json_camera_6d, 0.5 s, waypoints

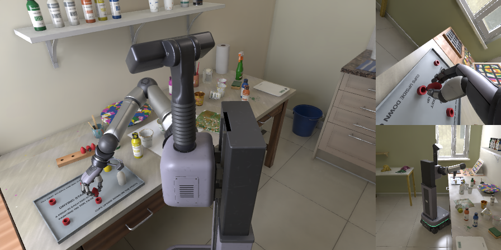R -358 257 924, 2 83 55, -77 37 -52, 14, tips 13 24 105, 20 50 105, 5 53 106, -8 36 47. Base. Camera 784, -2 -83 -55
{"arm": {"position": [-0.358, 0.257, 0.924], "rotation": [0.638, 0.417, -0.648, -0.770, 0.366, -0.523], "gripper": 0.014, "thumb": [0.013, 0.024, 0.105], "index": [0.020, 0.050, 0.105], "middle": [0.005, 0.053, 0.106], "ring": [-0.008, 0.036, 0.047]}, "base": [0.000, 0.000, 0.000]}

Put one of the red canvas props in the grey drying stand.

{"arm": {"position": [-0.357, 0.269, 0.931], "rotation": [0.638, 0.417, -0.648, -0.770, 0.366, -0.523], "gripper": 0.000, "thumb": [0.013, 0.036, 0.102], "index": [0.019, 0.044, 0.103], "middle": [0.005, 0.046, 0.103], "ring": [-0.008, 0.036, 0.047]}, "base": [0.000, 0.000, 0.000]}
